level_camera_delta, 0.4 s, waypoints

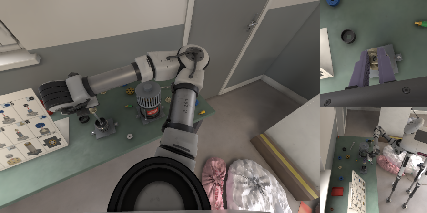R -305 400 327, -24 82 52, 91 0 42, 14. Base. Camera 596, 0 77 63, 100 0 0

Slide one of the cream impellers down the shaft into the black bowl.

R500560500500499500486 B500500500
